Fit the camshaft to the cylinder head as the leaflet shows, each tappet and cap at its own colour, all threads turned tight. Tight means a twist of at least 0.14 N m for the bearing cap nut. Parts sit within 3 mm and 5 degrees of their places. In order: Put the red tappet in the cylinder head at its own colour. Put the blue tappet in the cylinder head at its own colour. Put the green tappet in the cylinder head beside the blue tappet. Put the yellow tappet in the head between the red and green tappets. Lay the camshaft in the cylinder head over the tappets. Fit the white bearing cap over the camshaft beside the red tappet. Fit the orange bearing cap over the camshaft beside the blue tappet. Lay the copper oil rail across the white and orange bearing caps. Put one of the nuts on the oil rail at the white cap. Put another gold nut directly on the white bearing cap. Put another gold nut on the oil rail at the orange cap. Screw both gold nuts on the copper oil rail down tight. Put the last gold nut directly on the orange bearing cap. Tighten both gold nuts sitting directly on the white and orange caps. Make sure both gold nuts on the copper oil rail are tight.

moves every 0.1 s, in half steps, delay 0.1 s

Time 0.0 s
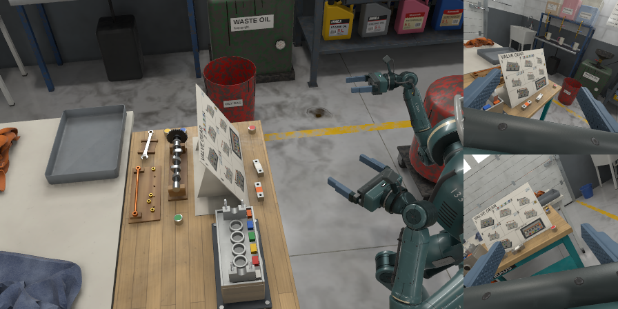C543 R600760622400507500502527596110e680815582 L566714463437507577577498564110e595772379

hold
R500496500 L500496500
R500488500e500488500 L500488500e500488500
R500476500e500474500 L500476500e501476499
R500464500e500464500 L500464500e501464499
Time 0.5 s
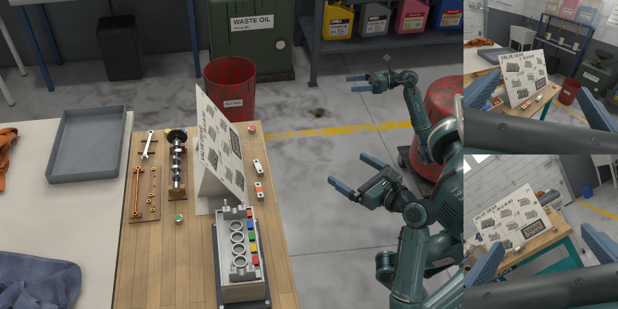C543 R600758622400507500502527596110e680814582 L566712463437507577577498564110e595771379

R500456500e500458503 L500456500e499456501
R500448500e500454506 L500448500e496450504
R500450500e498454504 L500450500e497452503
R500456500e500458500 L500458500e500456500
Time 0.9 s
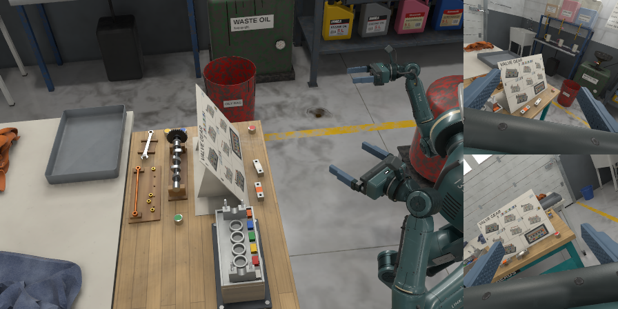C543 R600746622400507500502527596110e679803583 L566700463437507577577498564110e595759380

R500460500e500460500 L500460500e501460499
R500464500e500462497 L500462500e500462500
R500460500e500460497 L500460500e500460500
R500460500e501458499 L500460500e501460499
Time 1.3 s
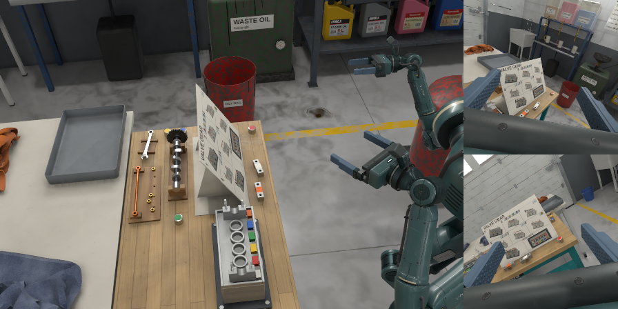C543 R600739622400507500502527596110e679796583 L566693463437507577577498564110e595752380

R500458500e500458500 L500460500e501460499
R500456500e499456501 L500456500e500456500
R500458500e500458500 L500458500e500458500
R500458500e500458500 L500458500e500458500
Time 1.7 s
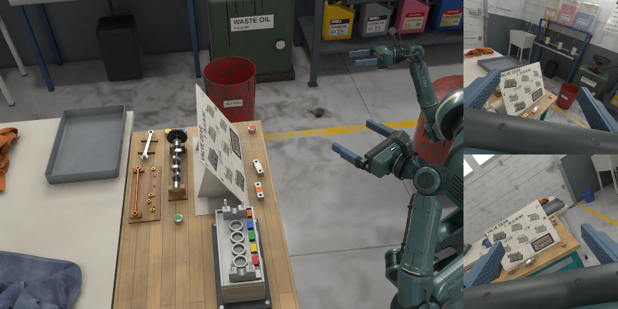C543 R600729622400507500502527596110e679787583 L566683463436507577577498564110e595743380

R500458500e500458500 L500458500e500460500
R500460500e500460497 L500460500e500460500
R500462500e500460497 L500462500e501462499
R500468500e502464493 L500468500e503466497
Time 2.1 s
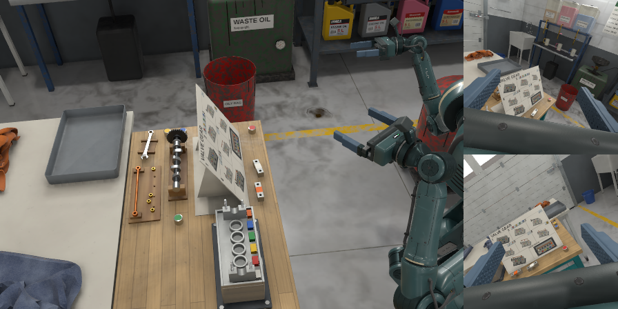C543 R600720622400507500502527596110e679778583 L566675463437507577577498564110e595734380

R500480500e502474493 L500478500e504478496
R500490500e502488496
hold
L500498500
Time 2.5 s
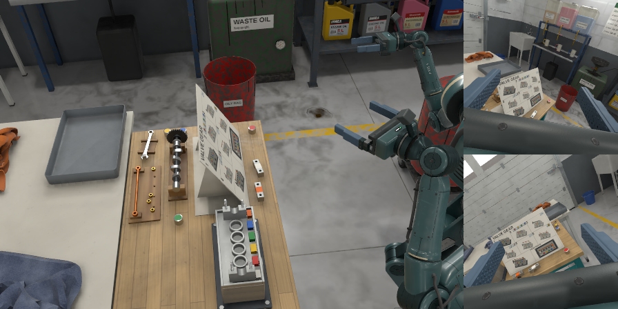C543 R600717622400507500502527596110e680772581 L566671463437507577577498564110e595729379

hold
hold
R488508473506494492460 L493526479496498496460
R476520443510490482460 L486556456490496493460
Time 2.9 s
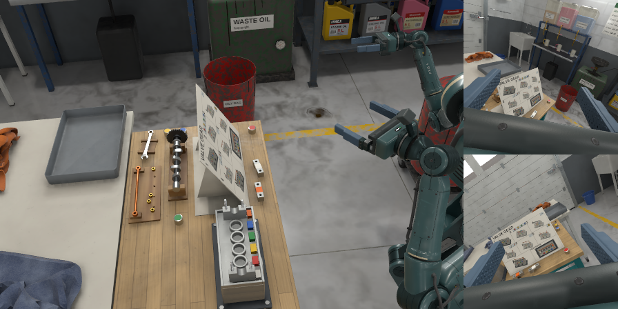C543 R600717621400507500502527596110e680772582 L566671463437508577577498564110e595729379

R468526420515486478460 L480576439489494491460
R463528411518484475460 L476584431488492490463
R463532408518482472500 L475590430485492487500
R463530408519482474500 L476590429485494487500
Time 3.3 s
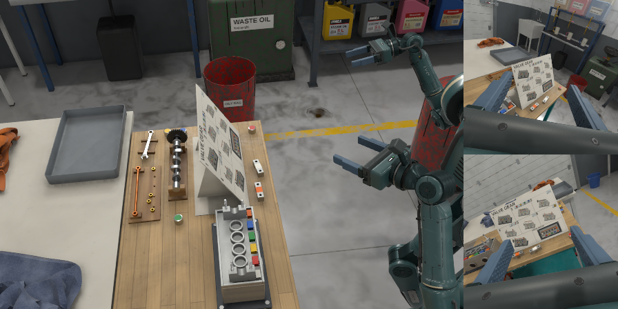C543 R591724601405528490494515599073e683769585 L561691448434521572573498568070e611739365

R464530410519482476500 L476588429485494487500
R464530413519482476500 L476588429485492487500
R471524428517486481500 L478588430485492487500
R477518444513490485500 L476590429485492487500
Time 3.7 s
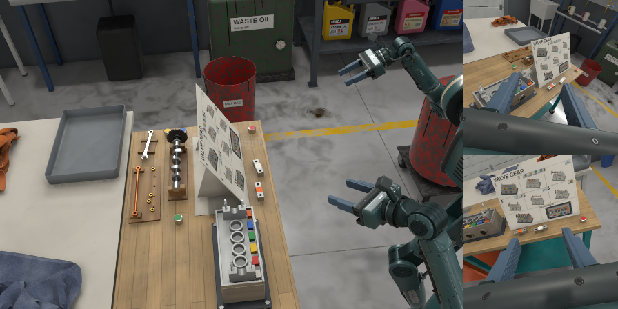C543 R584730585412544484485504599060e682764591 L556707434433533566570499571060e623743359

R490510469507494490500 L478590427488492487500e555526492
L479586432488492487500e545522496
R500500500 L483574442489494488500e535516497
L487556454490494490500e523510498
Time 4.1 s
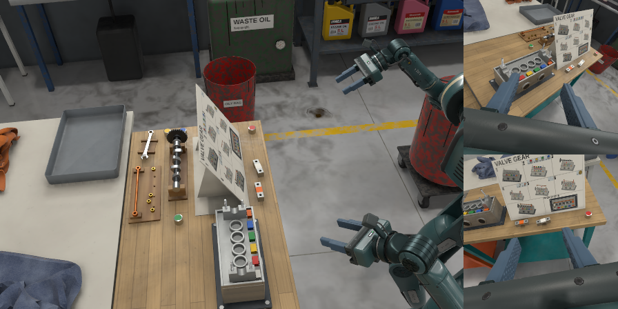C543 R582732580415550484481500598060e681758595 L551728418434547558566500575060e637749356

L492532474e511504500
hold
hold
hold
hold
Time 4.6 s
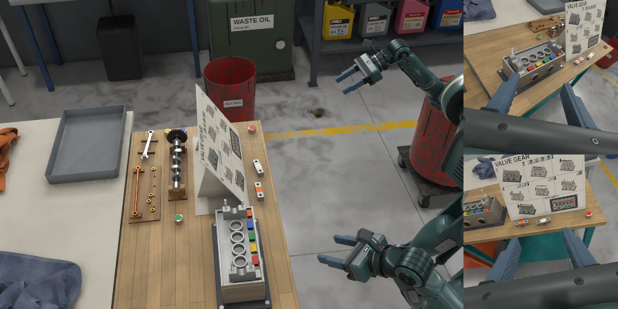C543 R582732580415550484481500598060e681758595 L550732415434550556565500576060e639750356

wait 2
B500498502
B501495504
B502493505
B502491507
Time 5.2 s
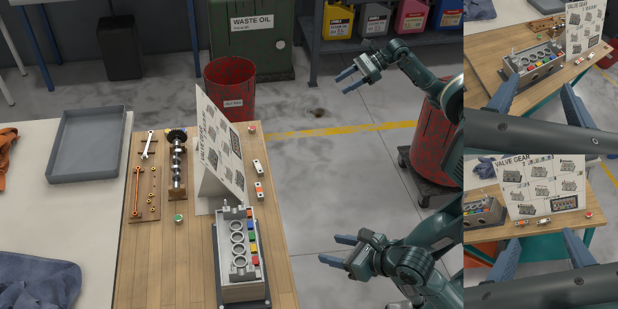C543 R581731580415550483481500598060e680759596 L551732415433550556564500577060e640750356

B502488509
B503486511
B503484512
B504482514
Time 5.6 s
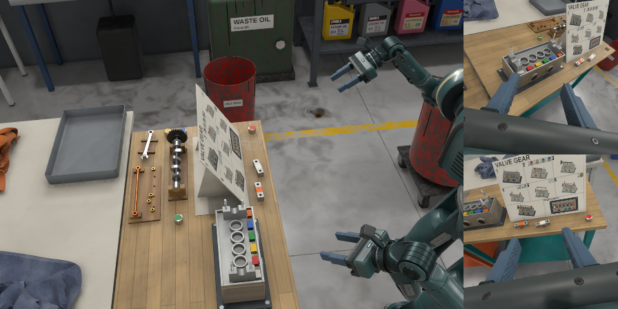C543 R577732583416550480477500597060e675758603 L552732417432550553561500579060e643750362

B504479516
B505477517
B505476519
B505474520
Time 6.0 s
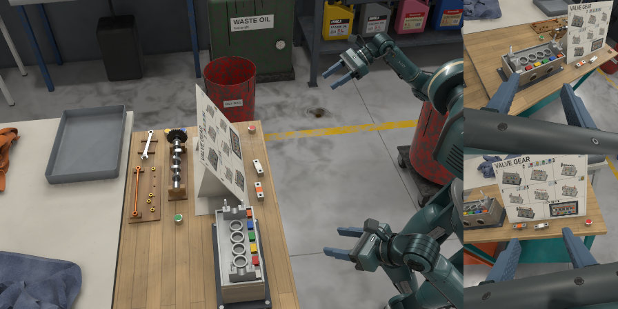C543 R570732588417550476472500596060e667758612 L554732421429550550557500582060e648750370

B506473521
B506470523
B507469524
B507468525
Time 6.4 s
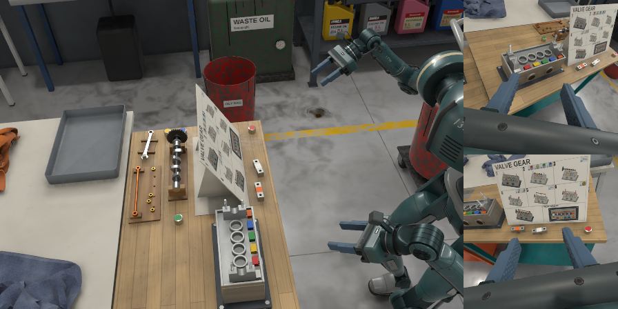C543 R563732592418550471467500594060e659758621 L556732425426550545552500585060e652750378

B507466526
B508464528
B508463529
B508463529
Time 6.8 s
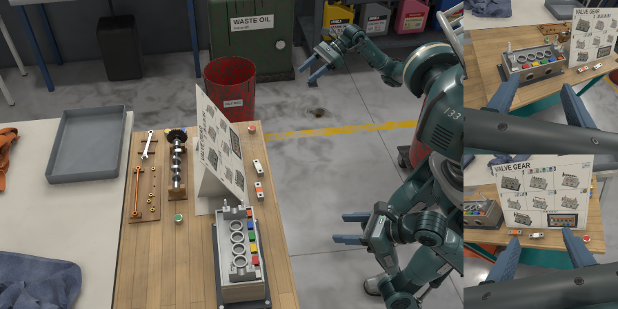C543 R552732598421550465459500591060e646758634 L559732430423550539545500589060e658750391

B508462529
B509461530
B509461530
B509460531
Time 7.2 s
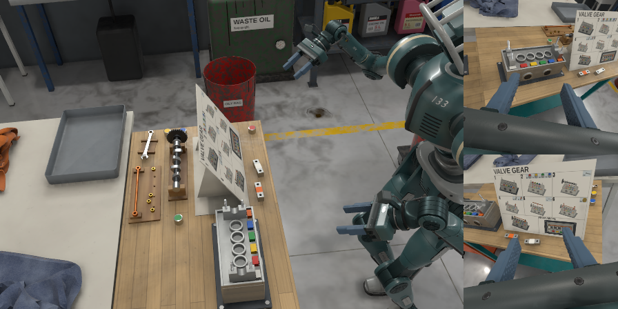C543 R539732603425550458451500587060e630758647 L561732437419550532537500593060e664750407

B509460531
B509460531
B509460531
B509460531
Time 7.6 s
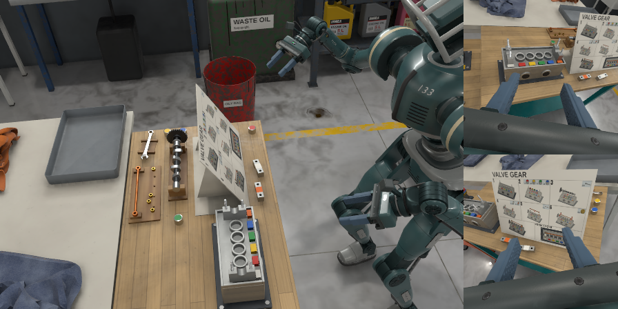C543 R524732608429550450442500582060e607758663 L563732445416550524527500596060e669750428

B509460531
R500500500 B508461531
B508461530
B508462530
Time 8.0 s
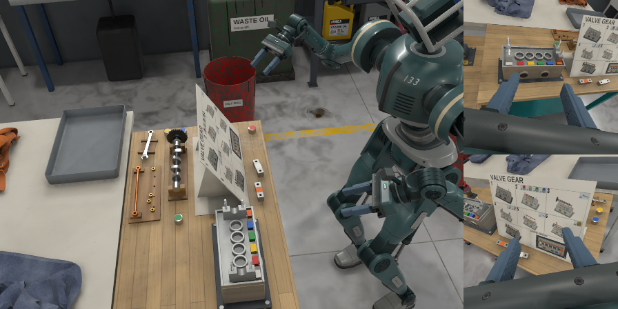C543 R512732610434550444436500577060e593758670 L564732451415550517519500598060e671750440

B508462529
B508463528
B508464528
B508467526
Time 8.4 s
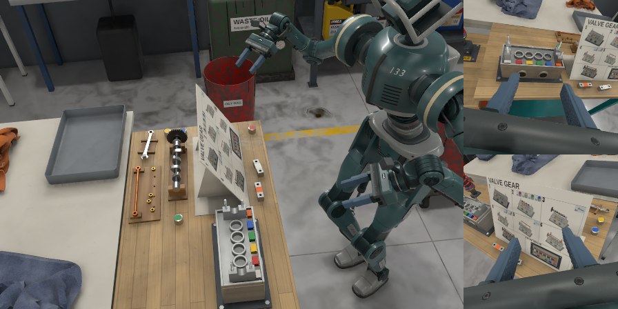C543 R497732612440550438429500570060e569758680 L565732458414550508509500600060e672750460

B507467526
B507469524
B506470523
B506472521
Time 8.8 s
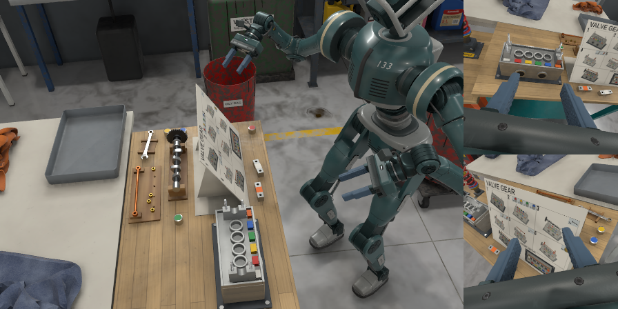C543 R487732612444550434424500565060e556758685 L565732463413550503503500600060e672750471

B505474520
B505476519
B505478518
B505479516
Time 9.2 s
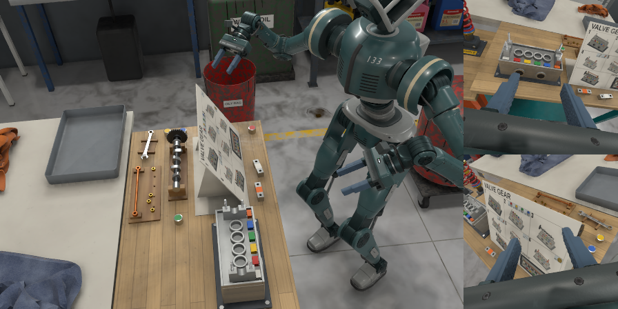C543 R478731611448550431420500560060e542758688 L565732468413550497497500600060e671750482

B504481514
B503483513
B502486511
B502489509
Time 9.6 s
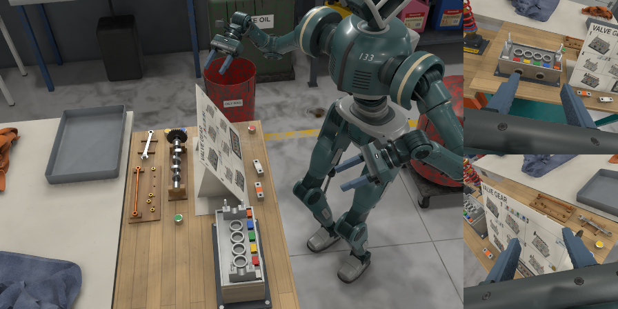C543 R471732611451550429418500557060e530758691 L564732471413550493492500600060e669750492

B502491507
B502493506
B501495504
hold
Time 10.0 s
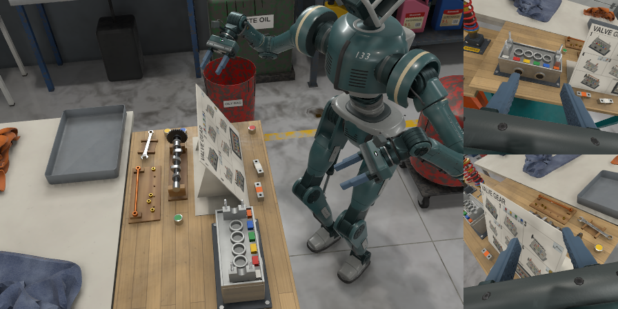C543 R468732610452550428417500555060e527758691 L564732472414550492490500600060e669750494

hold
hold
hold
hold
L488512528500506500500
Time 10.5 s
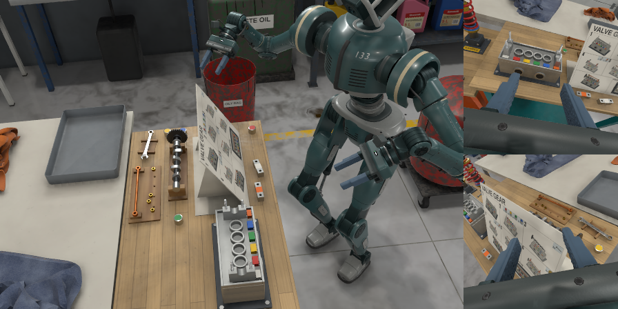C543 R468732610452550428417500555060e526758691 L564732472414550492490500600060e669750495

L476526556499512499500
L465536577500516497500
L461540587500518497500
L461542592500518497500
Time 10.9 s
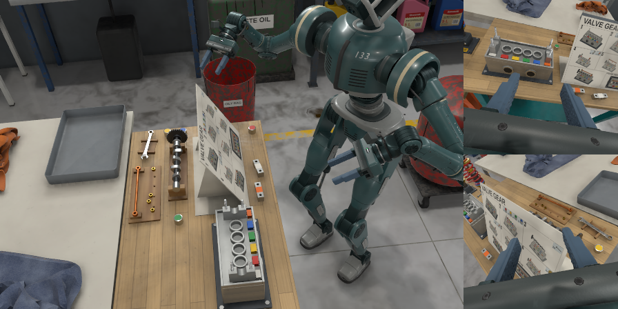C543 R468732610452550428417500555060e526758691 L560736483414551498498500600060e667752496

L461542595500520497500
L461542592501520499500e463534510
L461542592501520499500e457538513
L459542594500520497500e454540513
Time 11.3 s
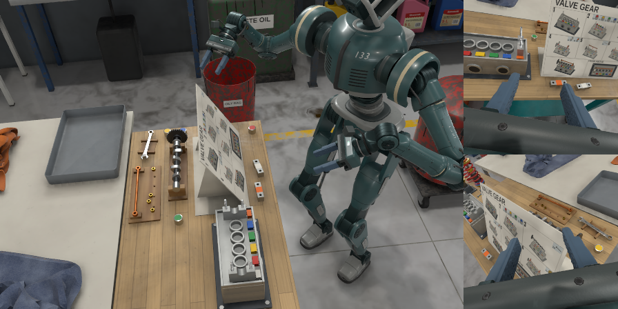C543 R468731610452550428417500555060e526758691 L552745503415552510512500599060e661758497

L459542594499520499500
L461544595499520499500
L462542594500518497500
L462542591500518497500
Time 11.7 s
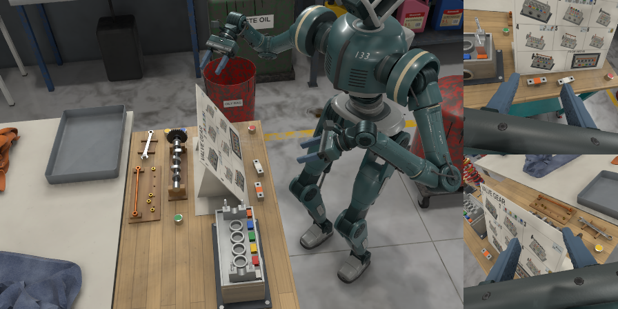C543 R468732610452550428417500555060e526758691 L543755524418553523527500596060e650766501

L462542591500520497500
L462544594499520499500
L462544594499520499500
L462542594500520497500
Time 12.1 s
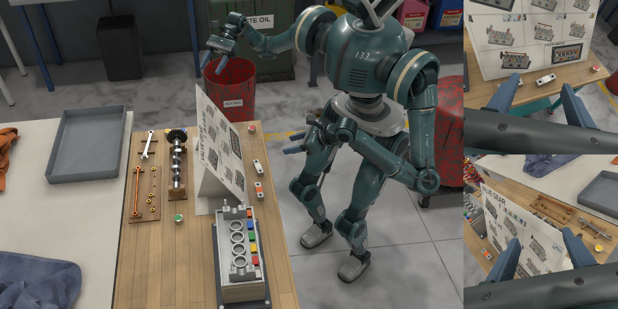C543 R468732610452550428417500555060e526758691 L534765547424554535542500591060e636775509

L464540592500520497500
L464542592499520499500
L464542592499518499500
L462540591499518499500
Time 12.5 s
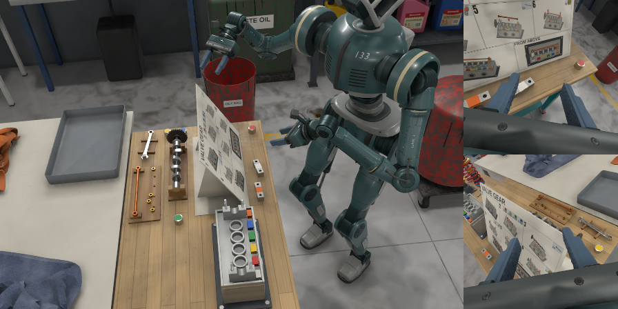C543 R468732610452550428417500555060e526758691 L527773565430556545554500584060e627778515

L464540592499520499500
L464542592500520497500
L464542592500518497500e449506551
L464542592499520499500e448502552
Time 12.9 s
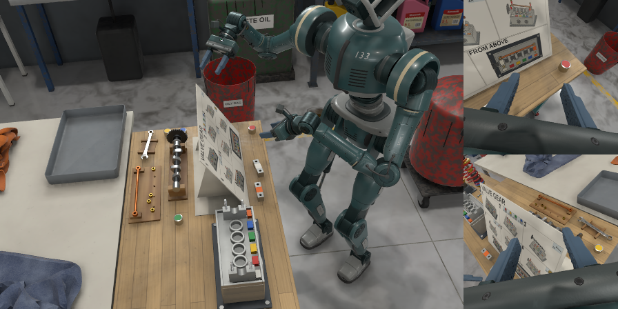C543 R468732610452550428417500555060e526758691 L519782585438557553565500576060e615780525

L465540591499520499500
L465540588499518499500
L467540587500518500500
L471534574500516500500
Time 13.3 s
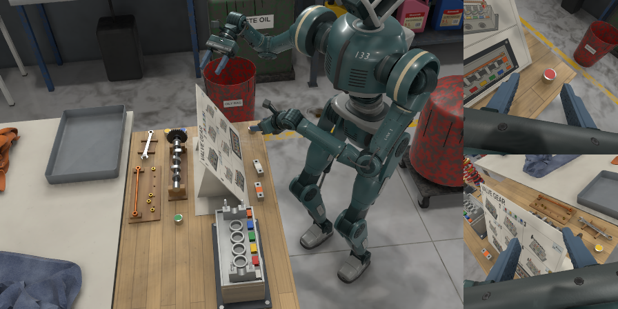C543 R468732610452550428417500555060e526758692 L512791605447559561576500566060e604780536

L479524553501510499500
L488512528501506499500
L497504508500502500500
hold
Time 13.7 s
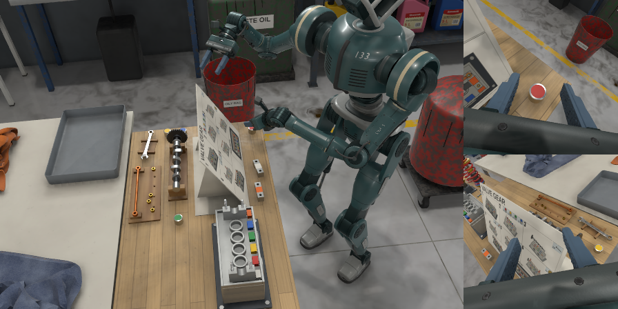C543 R468732610452550428417500555060e526758692 L507796617453559566581500558060e596777543

L500500497
hold
hold
L498522507500500500483
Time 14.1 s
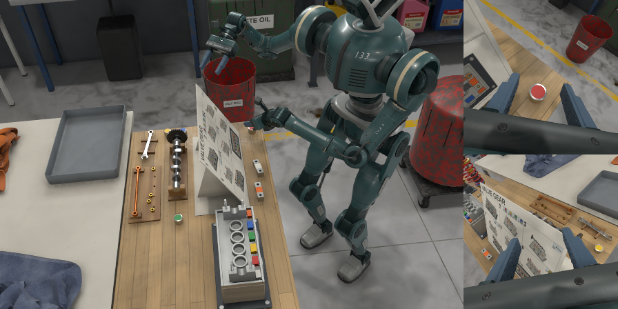C543 R468732610452550428417500555060e526758691 L507796617453559566581500558060e596777543

L495542513e498500507
L495544513e494496500
L496532507e493494496
L496524504e496498501
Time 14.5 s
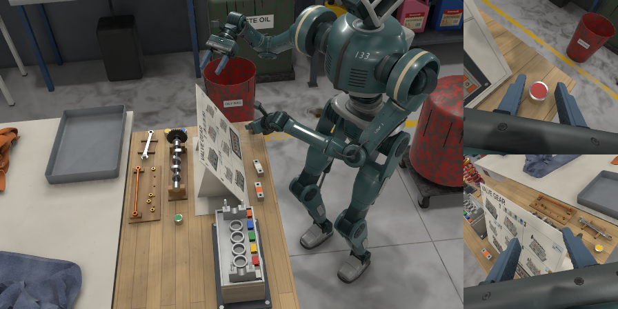C543 R468732610452550428417500555060e526758691 L506804620453559566581500558043e596777544

L497522503e498500504
L500514503
hold
hold
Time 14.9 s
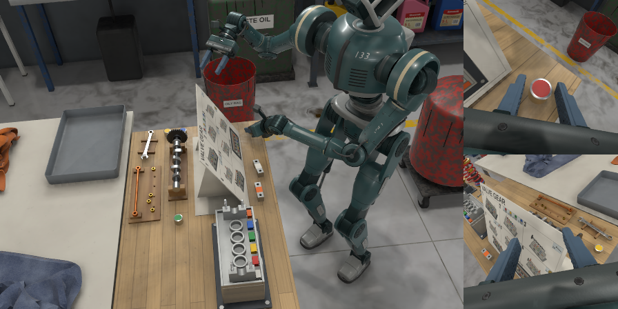C543 R468732610452550428417500555060e526758691 L506807620453559566581500558043e595777544

L500500500
L500500500500498500460
L500500500500498500460
L500500500500500500463
hold
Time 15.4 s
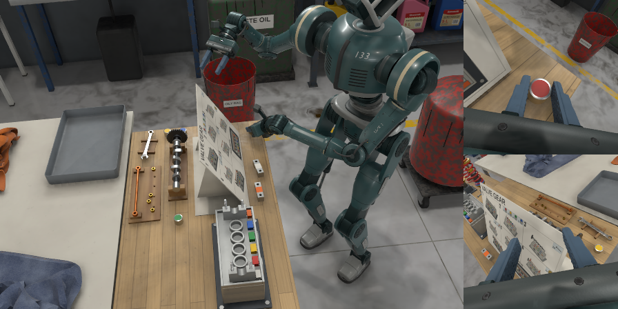C543 R468732610452550428417500555060e526758691 L506807620452559565581500559030e596777544

hold
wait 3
L500482500
L503464494
L521462464500492500500
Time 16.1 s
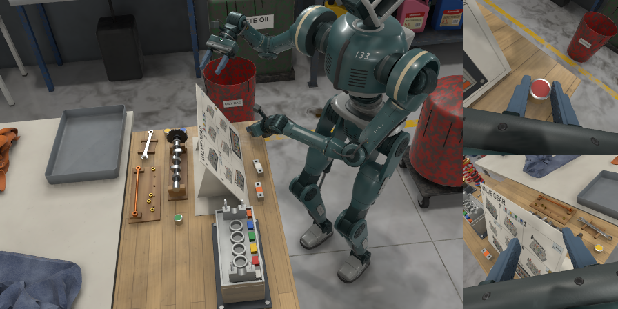C543 R468732610452550428417500555060e526758691 L506806620452559565581500559030e595777544

L543472429500484500500
L556476411500480500500
L556476408500480500500
L555478409500480500500
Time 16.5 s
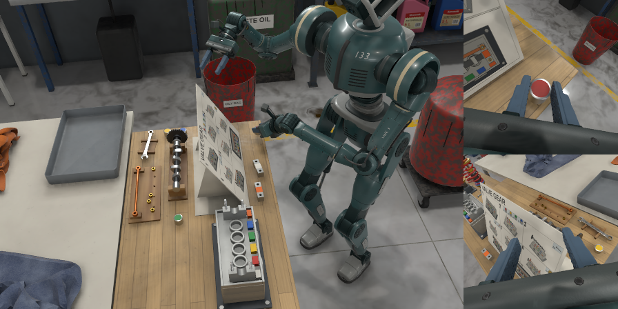C543 R468731610452550428417500555060e526758691 L514799607446559560575500566030e605780534

L558478410500478500500
L558476410500478500500
L556476408500480500500
L556478408500480500500
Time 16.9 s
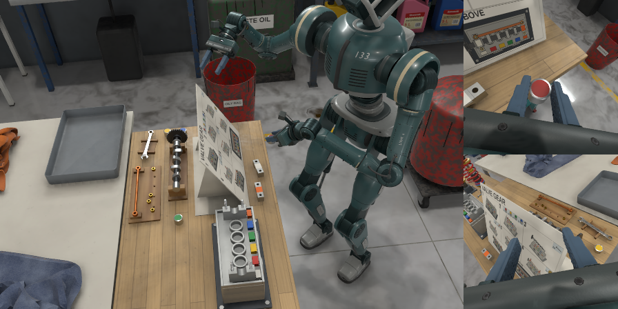C543 R468731610452550428417500555060e526758691 L526794588437559551563500577030e623781523

L558478407500478500500
L559476408500478500500
L558476407500480500500
L551476405500480500500
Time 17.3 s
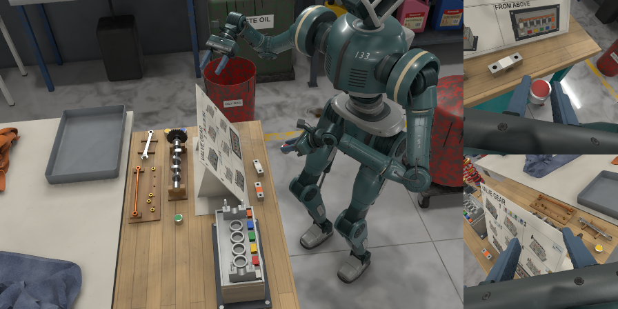C543 R468732610452550428417500555060e526758691 L539788565429559539549500587030e646776512

L542476399500478500500
L530474395500478500500
L513476394500478500500
L496476391500476500500
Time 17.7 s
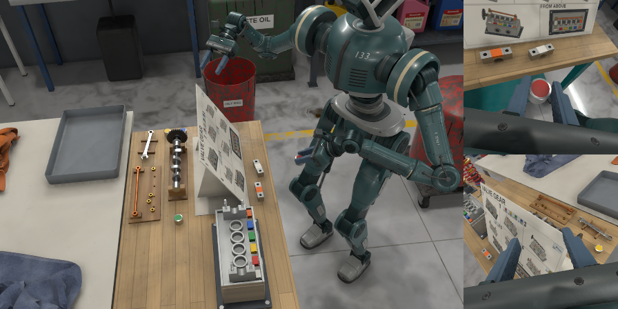C543 R468731610452550428417500555060e526758691 L547783546425559530536500593030e657768505

L483476392500478500500
L477478392499478501500
L473478390499478501500
L473478393500480500500
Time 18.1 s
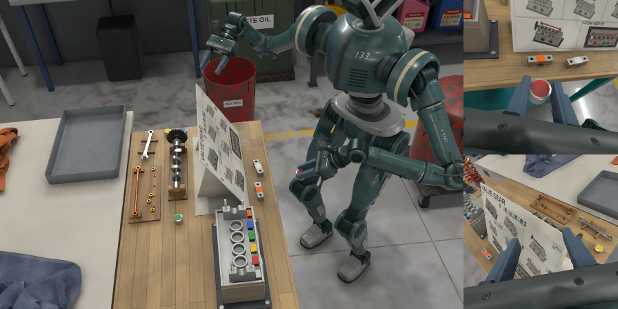C543 R468732610452550428417500555060e526758691 L543778520420559515518500598030e659761498

L473478393500480500500
L473478393500478500500
L472478395500478500500
L470478393500478500500
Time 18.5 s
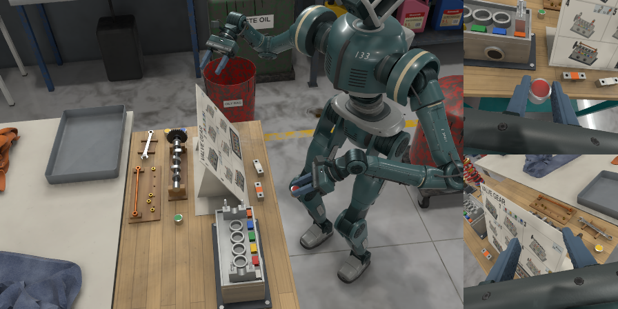C543 R468732610452550428417500555060e526758691 L537774499419559504505500600030e655759495

L470480396499478501500
L463484397499478501500
L453492401500478500500
L442500409500478500500
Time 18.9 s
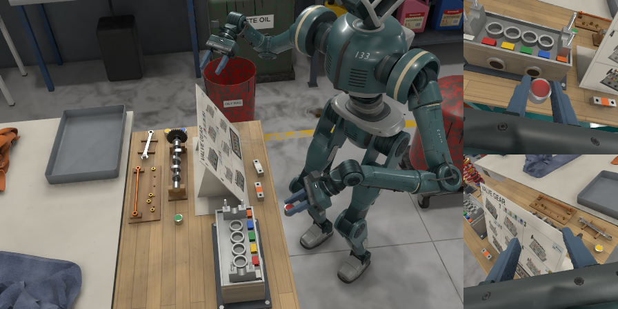C543 R468731610452550428417500555060e526758691 L530770477420559491489500599030e646757492

L431506419500478500500
L421512426500478500500
L415518434500478500500
L415520440500478500500
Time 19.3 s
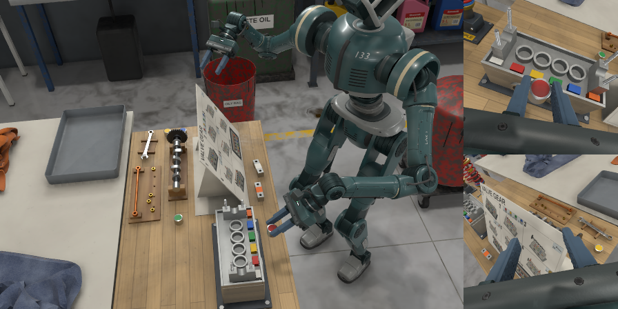C543 R468731610452550428417500555060e526758691 L515771458422559478473500596030e627757492

L418520443500480500500
L429518451497482500500
L447514465497486500500
L472508482
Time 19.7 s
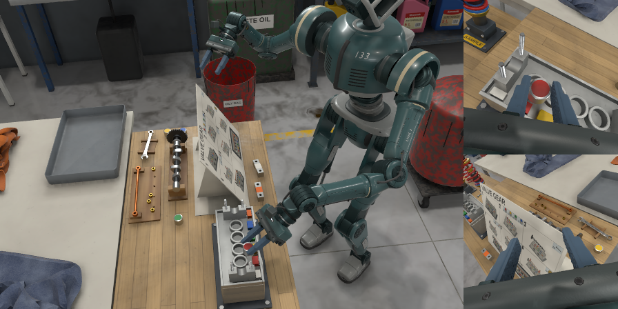C543 R468732610452550428417500555060e526758691 L496775444427559466458500591030e603750496

L490502495500498500500
hold
hold
hold
L499512499
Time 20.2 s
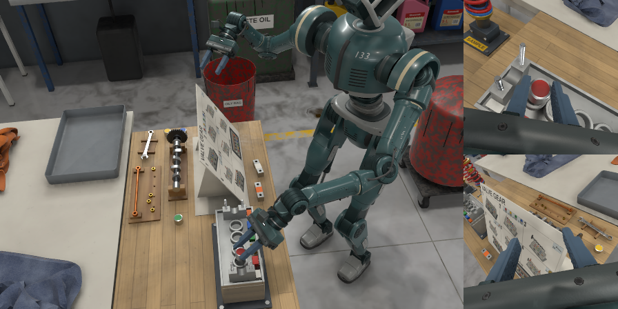C543 R468732610452550428417500555060e526758691 L494776443427559465456500590030e601749496

L497522497499500499500
L497526497
L499524499
L500526500
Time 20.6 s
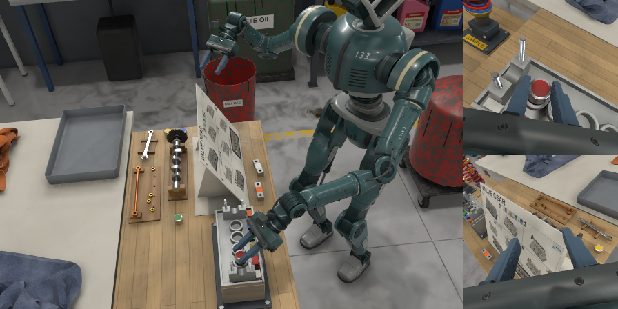C543 R468732610452550428417500555060e526758691 L493780442428559464456501590030e599750497

L501524501
L500524503503500497500
L503524500
hold
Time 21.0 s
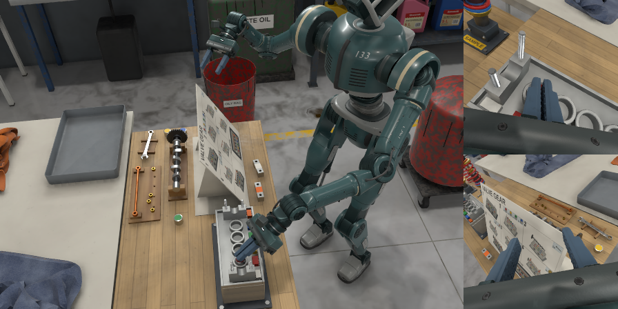C543 R468731610452550428417500555060e526758691 L493781443427558464457501590000e599750498

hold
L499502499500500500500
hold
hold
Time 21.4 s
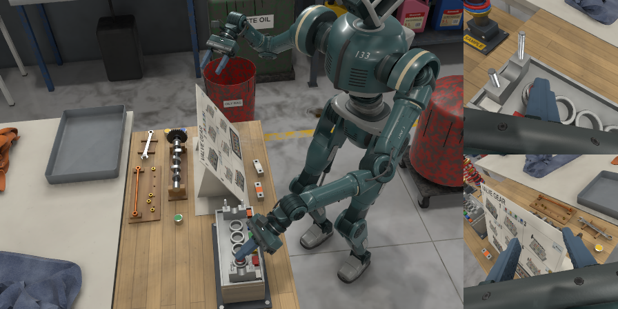C543 R468732610452550428417500555060e526759691 L493781443426557464457501590000e600750498

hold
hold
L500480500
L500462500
